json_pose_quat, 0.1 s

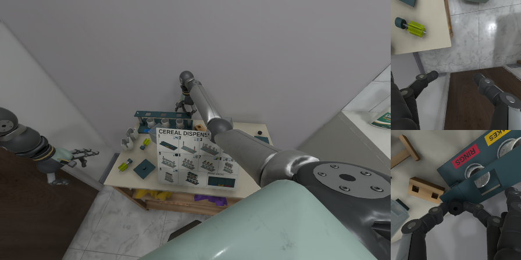R 738 -266 149, 0 0 -100, 84 54 0, 21, tips 0 -21 144, 23 85 141, 0 18 146, -23 87 141. L 554 333 175, 0 0 -100, -74 68 0, 60, tips 0 40 145, 23 -103 129, 0 -38 147, -23 -102 129. Base. Head -25 48. Camera 128 -32 711, 60 -28 -75, -42 -91 0
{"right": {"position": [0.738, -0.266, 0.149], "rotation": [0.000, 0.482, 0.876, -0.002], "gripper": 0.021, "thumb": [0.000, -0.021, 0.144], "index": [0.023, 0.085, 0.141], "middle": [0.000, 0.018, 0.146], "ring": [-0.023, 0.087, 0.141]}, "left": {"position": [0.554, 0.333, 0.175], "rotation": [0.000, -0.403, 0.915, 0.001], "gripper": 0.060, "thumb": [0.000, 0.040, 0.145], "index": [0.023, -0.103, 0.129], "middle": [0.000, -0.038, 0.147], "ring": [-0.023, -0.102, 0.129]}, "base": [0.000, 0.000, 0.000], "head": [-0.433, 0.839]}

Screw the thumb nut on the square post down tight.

{"right": {"position": [0.738, -0.266, 0.150], "rotation": [-0.001, 0.667, 0.745, -0.003], "gripper": 0.006, "thumb": [0.000, -0.010, 0.141], "index": [0.023, 0.080, 0.144], "middle": [0.000, 0.003, 0.141], "ring": [-0.023, 0.081, 0.144]}, "left": {"position": [0.554, 0.333, 0.174], "gripper": 0.061, "index": [0.023, -0.102, 0.130], "middle": [0.000, -0.039, 0.147]}, "head": [-0.431, 0.839]}
